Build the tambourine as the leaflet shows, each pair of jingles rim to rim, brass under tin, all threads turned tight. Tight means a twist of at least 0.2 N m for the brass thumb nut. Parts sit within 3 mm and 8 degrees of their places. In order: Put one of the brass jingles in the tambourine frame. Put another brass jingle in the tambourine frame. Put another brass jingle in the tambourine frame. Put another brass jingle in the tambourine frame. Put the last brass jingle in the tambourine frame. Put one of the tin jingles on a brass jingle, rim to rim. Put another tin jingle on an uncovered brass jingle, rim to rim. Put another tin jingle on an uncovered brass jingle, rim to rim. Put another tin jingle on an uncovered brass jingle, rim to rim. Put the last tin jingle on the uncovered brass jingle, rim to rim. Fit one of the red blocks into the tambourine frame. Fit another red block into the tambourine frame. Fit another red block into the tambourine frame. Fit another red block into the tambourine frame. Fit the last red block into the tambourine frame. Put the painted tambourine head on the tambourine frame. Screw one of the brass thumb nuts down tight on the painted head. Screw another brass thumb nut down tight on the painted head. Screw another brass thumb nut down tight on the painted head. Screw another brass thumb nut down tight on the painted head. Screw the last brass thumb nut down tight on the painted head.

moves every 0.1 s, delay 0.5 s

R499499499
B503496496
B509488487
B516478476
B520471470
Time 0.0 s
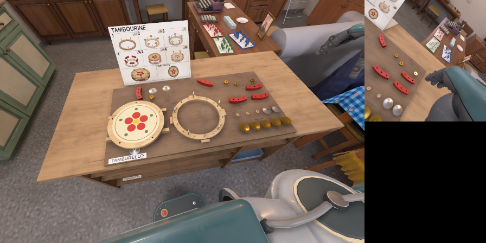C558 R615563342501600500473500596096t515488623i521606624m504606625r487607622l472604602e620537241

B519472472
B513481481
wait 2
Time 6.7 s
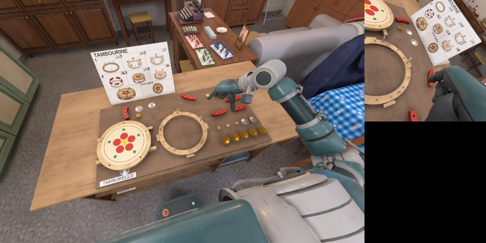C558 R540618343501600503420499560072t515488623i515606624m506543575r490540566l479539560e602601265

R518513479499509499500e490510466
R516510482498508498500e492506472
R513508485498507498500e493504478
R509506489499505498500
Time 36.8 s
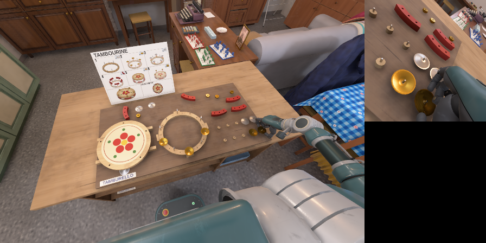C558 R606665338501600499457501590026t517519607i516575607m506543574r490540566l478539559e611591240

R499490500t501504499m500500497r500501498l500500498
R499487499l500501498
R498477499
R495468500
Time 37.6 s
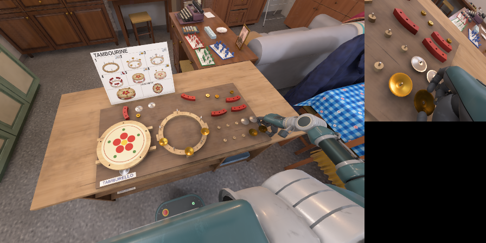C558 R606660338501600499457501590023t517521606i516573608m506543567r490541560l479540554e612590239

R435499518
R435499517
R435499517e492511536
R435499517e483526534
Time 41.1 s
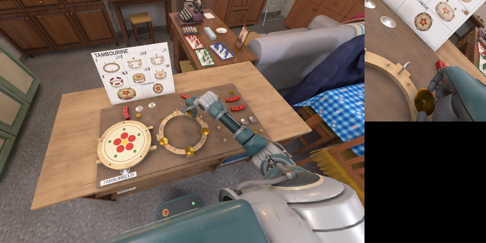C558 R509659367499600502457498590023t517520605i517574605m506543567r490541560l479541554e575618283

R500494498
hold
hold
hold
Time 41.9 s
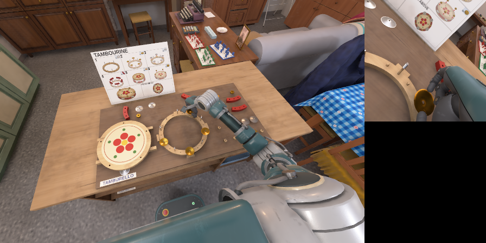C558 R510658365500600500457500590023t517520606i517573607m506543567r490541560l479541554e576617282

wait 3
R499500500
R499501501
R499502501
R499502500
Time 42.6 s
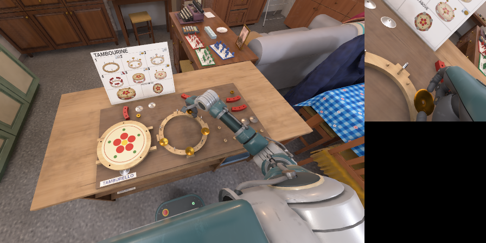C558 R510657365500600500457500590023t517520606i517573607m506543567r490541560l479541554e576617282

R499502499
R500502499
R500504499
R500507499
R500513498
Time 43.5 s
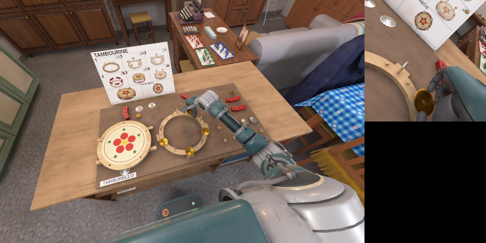C558 R510659366500600500457500590023t517520606i517573607m506543567r490541560l479541554e575617282

Rt500504500i500499501
hold
Rt501504500i500498500
Rt501504500i500498500
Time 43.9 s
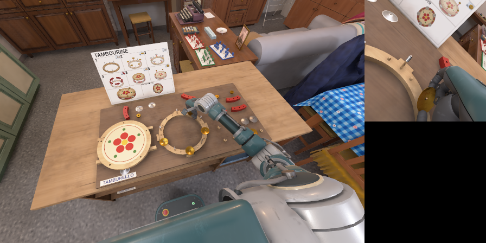C558 R510664366500600500457500590019t517522606i517569606m506543567r490541560l479541554e574618281

R499499499i500498500
Rt501504499
Rt501505499i500498500
Rt501506498i500497499r499501499
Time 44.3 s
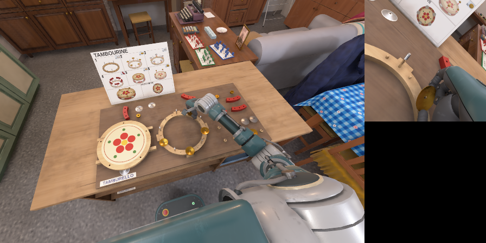C558 R510664366500600500457500590017t516524606i517567607m506544567r490541560l479541554e574618281

Rt501506498i500497499m500501499r499501498l500500499
Rt501507498i500496499m500501498
Rt501507498m500501498r500501498l500501498
Rt501504499i500498500m500500498r500501498
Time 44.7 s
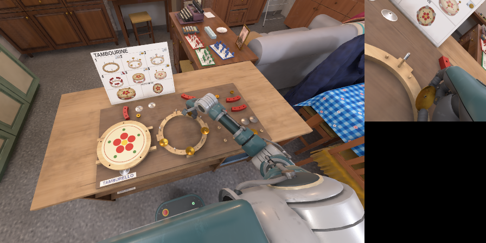C558 R510664366500600500457500590014t516526606i518566607m506544567r490541560l479541554e575618281

Ri500499500m500500498
R499498499t501503499m500500499
R499490499t500501499
R499479499t500499500i500501500m500500501r500500501
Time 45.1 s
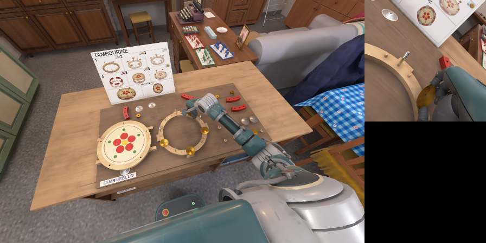C558 R510664366500600500457500590009t517529606i518562606m506545565r490542558l478541553e575618281

R499466499t500498500
R500459499t500497501i500502500
R500461500t499497500i499503500
R500471499t499495499i499506500m500499503r500499502l500499501
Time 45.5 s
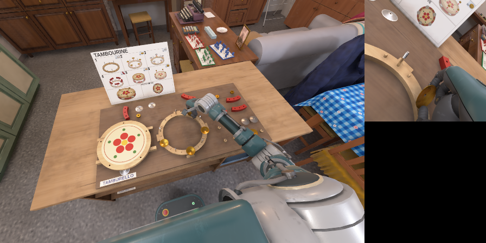C558 R510663366500600500457500590009t517530607i518562607m506545564r490543557l478542552e575618281

R500485499t499490500i498511501m500499505r500498504l500498505
R499493499t499490501i498513502m500500506r500500504l500499504
Rt500492502m500500506r500500504l500500502
R499500498501500500500r500500502l500500502
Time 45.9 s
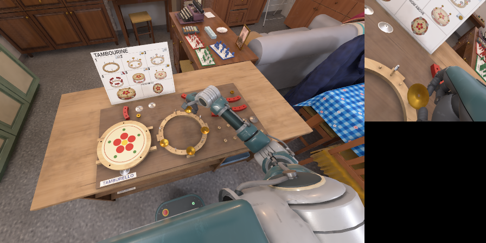C558 R510650366500600500457500590012t517527607i518564607m506545565r490543558l478542552e576615283

Rr500500502
Rm500500501r500500502
R498499499500497500500t500501499l501500502
R496499497500492500500r500499501
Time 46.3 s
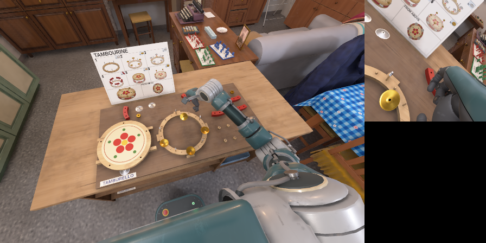C558 R510644366500600500457500590029t516517607i516577608m506544570r490542562l478540556e577613286

R492499494500485500500r500499501
R489500491500477499500l500499501
R487500490500471500500
R486500490500469500500
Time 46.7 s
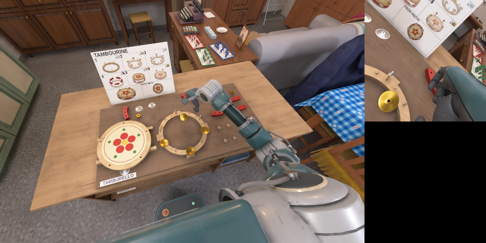C558 R510644366500600501456499590032t516514608i516579609m506544574r490541565l478540558e577613285

R486500489500468500500
R486501490500468500500
R488505490503471500500
R489510490510476498500
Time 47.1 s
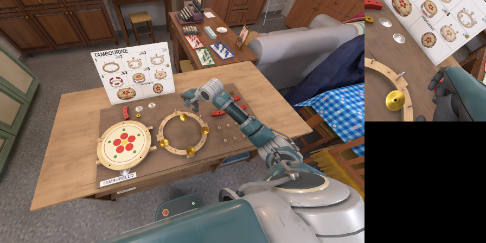C558 R506645363501600501432500574031t516515607i516579609m506544574r490540566l478539560e579610288

R492516490518482497500
R496522492524488497500
R499523494524492498500
R500519495519494498500
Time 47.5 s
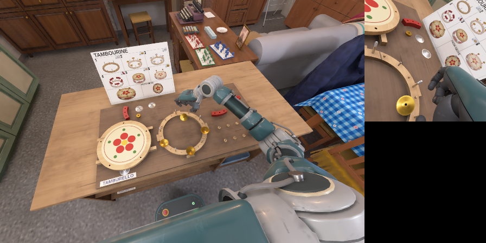C558 R501646360501600502408500539031t516515607i516579609m506544574r490540566l478539560e579607292

R499512497512496499500
hold
R499501499502500500500
hold
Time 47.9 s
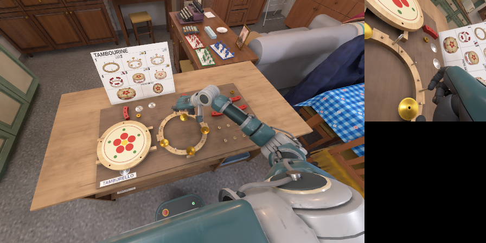C558 R499652358502596526402497521031t516515607i516579609m506544574r490540566l478539560e581609288

hold
R500507500500499500500
R500515502
R500520504500499500500
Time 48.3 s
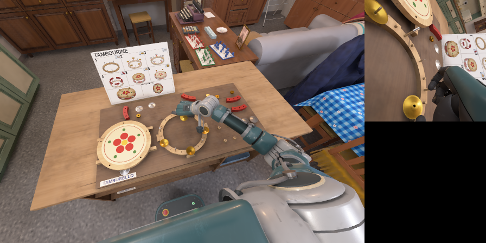C558 R499656358502592540401495515031t516515607i516579609m506544574r490540566l478539560e583611283

R500519505500499500500
R500515505
R499510503
R499505501
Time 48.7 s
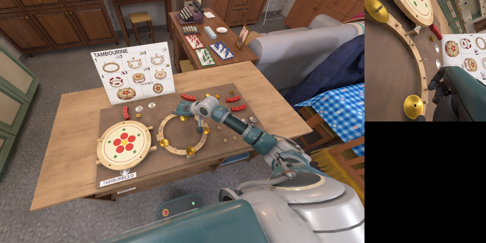C558 R500658358502591540401495515031t516515607i516579609m506544574r490540566l478539560e583611283

hold
R500500499
hold
hold
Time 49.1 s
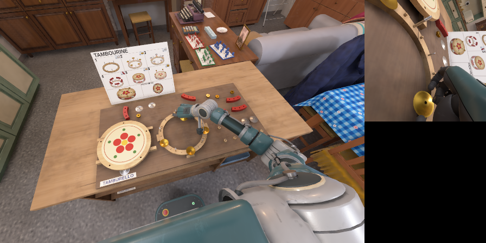C558 R500665360501592540401495514031t516515607i516579609m506544574r490540566l478539560e581613283

hold
Rt500502499i501497499
Rt500504499i501495499
Rt500504499
Rt500505500i500495500
Ri500495500
Rt500501499i500498499
Rt500503499i500497498m500500498r500500498l501500498
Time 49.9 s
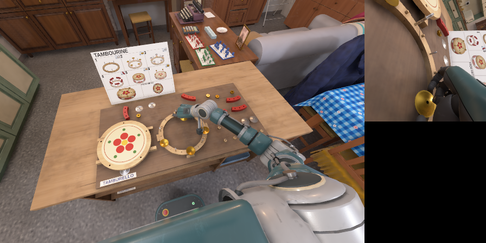C558 R500666361501592540401495514029t516516607i516577608m506544574r490540566l478539560e580613283

Rm500500497r500500497
R499496498t500504499i500496499m500500497r500500497l501500497
R499490496m500500497r500500497
R499480495m500500497r500500497l500500498
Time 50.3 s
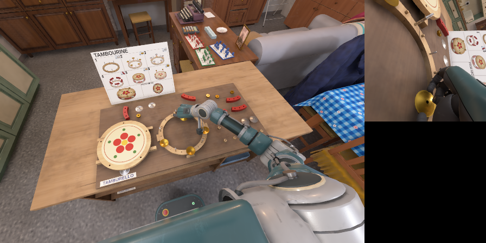C558 R500666361501592540401495514025t516519607i516574608m506544574r490540566l478539560e580613283

R500471494t500502500i500497500m500500497l500501498
R504463495500501500500r500501498
R510462496498504501500l500501499
R519472499495512503500
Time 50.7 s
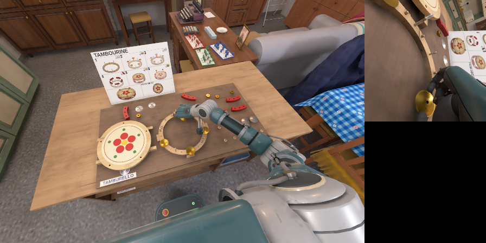C558 R500665360501592540401495514023t516520606i516573607m506544570r490540562l479539557e581613283

R528484503492520504500
R536494506490525505500e512499486
R539497507490526505500
R541499507490526505500
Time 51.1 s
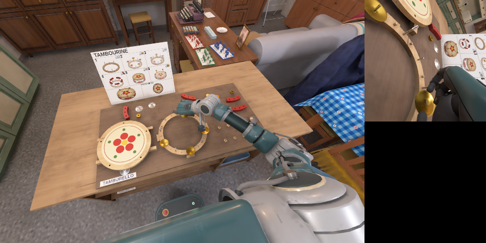C558 R502652359502592540401495516023t516520607i516573608m506544567r490541560l479540554e586609284

R541498508491526505500i501497498m500500499r500501499
R541499508490526505500
R541500507490526505500
R539501507490526505500i500497499
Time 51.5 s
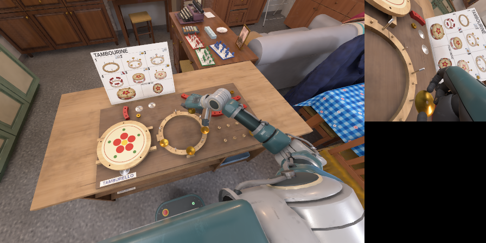C558 R515648360505596527411492546023t516520607i516573608m506544567r490541560l478540554e591607279

R537505507491524505500
R534514506493518503500t501502499
R530522506496511502500
R522524504
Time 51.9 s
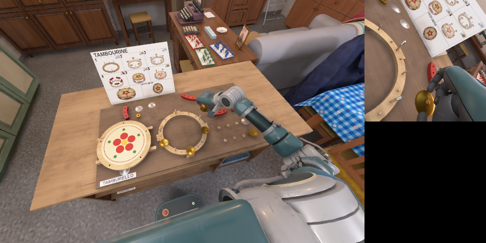C558 R532648363505599511434495575023t516520607i517573607m506544566r490542559l478540554e595605275

R513520502
R505511500
hold
hold
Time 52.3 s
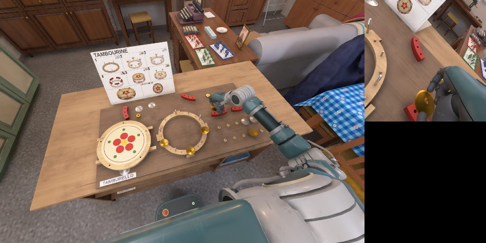C558 R544651366501600501455500589023t516520607i517573607m506544566r490542559l478540554e596605273

R499502499502500497500
R499505499503500495500
R498507498504500494500
R499507498504500495500
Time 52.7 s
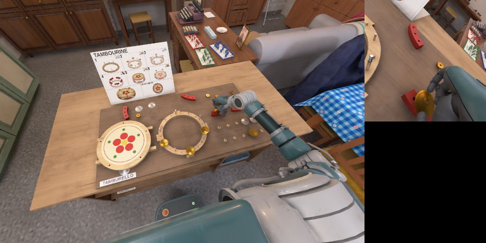C558 R549658367500600500457500590023t517520606i517573607m506544566r490542559l478540554e596606271

R499507498503500496500
R500506499
R499504499
hold
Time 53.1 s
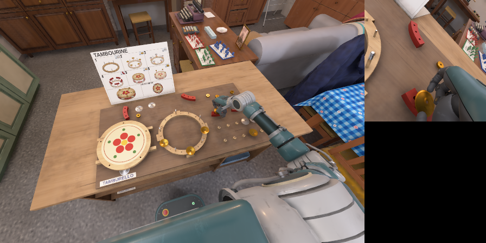C558 R549660367505600503457500590023t517520606i517573607m506544566r490542559l478540554e595606271

hold
Rt499501500i500498500
Rt500501500i500499500
Rt500499500i500501500
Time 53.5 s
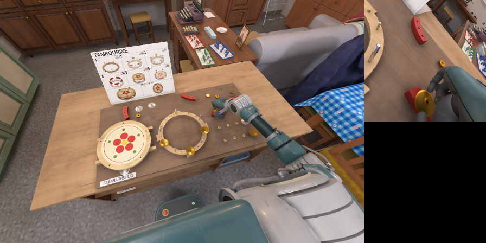C558 R550663367509599506457499590023t517520606i517573607m506544566r490542559l478540554e594608270

Rt500498500i500502500
Ri500503500
Rt499496501i499504500m500500501r500500501l500500501
R499497499t499495503i499505503m500500504r500500502l500499502
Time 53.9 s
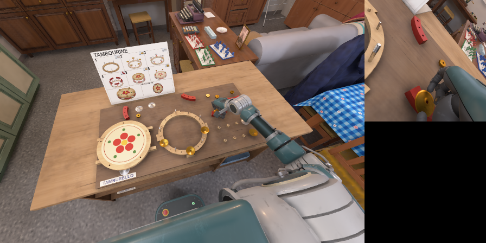C558 R549663367509599506456499590023t517520607i516573608m506544566r490542559l478540554e594608270

R499494499m500500506r499500503l500499504
R500491499m500500505r499500503l501499503
R500490499m500500503r500500502l501499502
R500488499499500501500m500500502r500500502l500500502
R499485499499499502500r500500502l500500501
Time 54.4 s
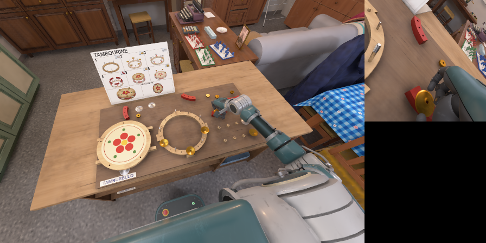C558 R549663367509599506456499590029t516517607i516577608m506544567r490542560l478540555e594608270

R500483499497498504500l500500501
R500484499496498505500r500499501
R501487500496498505500r500499501
R500491500498499504500
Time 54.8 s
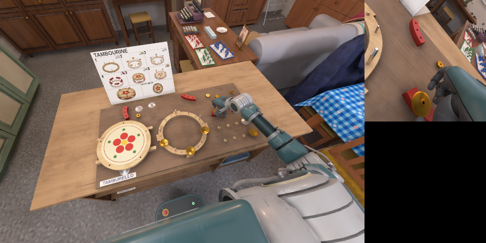C558 R549660367509599506456499590033t516514610i515580610m506544573r490542563l479539558e595607270

Rr500499501
R499498498
hold
hold
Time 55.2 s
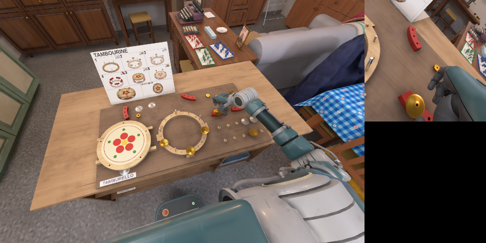C558 R549654367503600502455500589033t516514610i515580610m506544574r490541565l478539560e597604272

hold
Rt500499501i500501502
Rt501496507i499507509
Rt501488513i499516513
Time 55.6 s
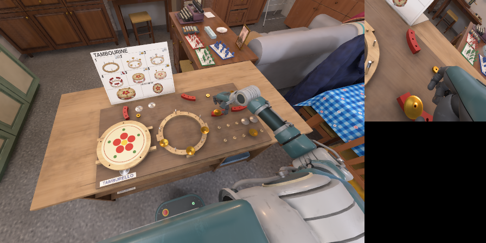C558 R549652367501600501454500589033t516514610i515580610m506544574r490540566l478539560e598603272

Rt500480512i500520510
Rt498480506i501515504
Rt500489501i501507500
Rt499495499
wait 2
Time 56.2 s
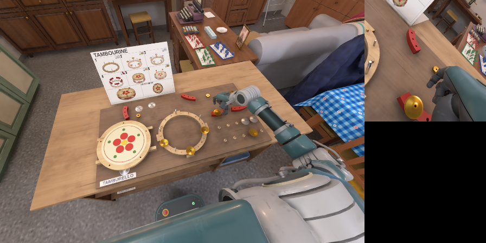C558 R549652367501600501454500589050t517504621i514594623m506544574r490540566l478539560e598603272

hold
hold
R499499499502499497500t500503501i500491502
R498499498504497494500t500509502i500486502
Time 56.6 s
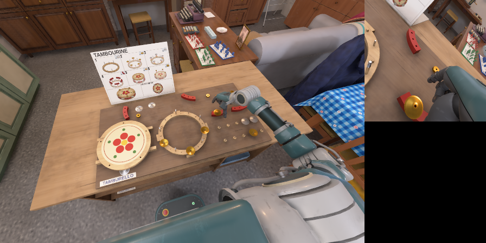C558 R549652367501600501454500589071t515489623i515605624m506544574r490540566l478539560e598603272

R497499497508495490500t500511501i500485501
R497499497510495487500t500512500i500489500
R497498496512494485500t500510500i500490500
R496499496512493484500t500511500i500496500
R496500496513493483500t500505500i500497500
R497501496513494483500t500503500
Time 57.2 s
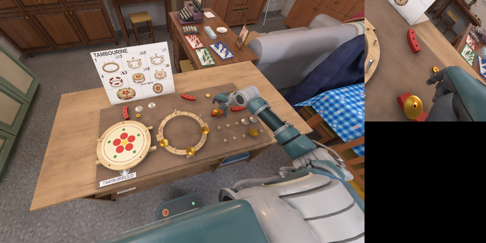C558 R549652367506600504452499588060t515494625i515594626m506544574r490540566l478539560e598603271

R497501496513494483500t500503500
R497501497513493484500i500497500
R497501497513493484500t500500499i500499500
R497502496513493484500t500501500i500498500
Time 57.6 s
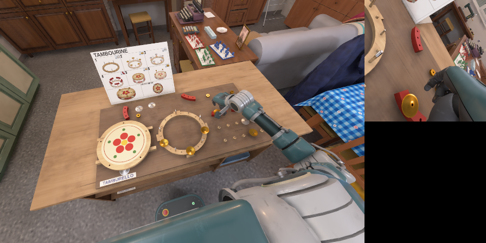C558 R549652367522596519445496583042t515506625i515583626m506544574r490540566l478539560e598604270

R497502496513493483500i500501500
R498502497513493483500
R498503497512494485500
R499503497510495487500
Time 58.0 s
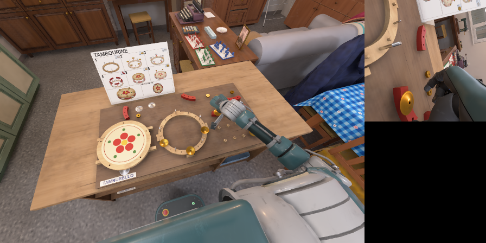C558 R549652366541583538437496577037t515511625i515582626m506544574r490540566l478539560e597607266

R499506498506497491500
R499508499503498495500
R499507499
R499502498501500500500
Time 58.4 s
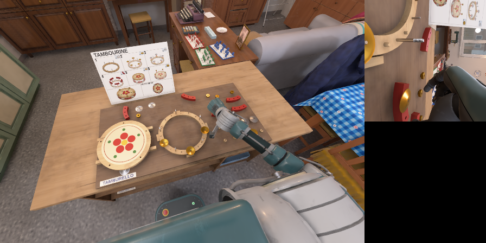C558 R548652366553564556429498570036t515511625i515581626m506544574r490540566l478539560e595611262

hold
hold
hold
hold
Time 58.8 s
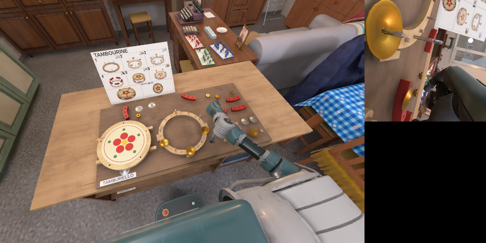C558 R548654366557551564425501566036t515512625i515582626m506544574r490540566l478539560e592614258

hold
R500499500
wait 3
R499507499
R499515498
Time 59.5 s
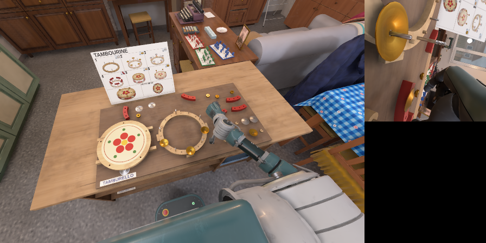C558 R548654366557551564425500566036t515512625i515582626m506544574r490540566l478539560e592615258

R499517498
R499512499
R499506499
R499502499
hold
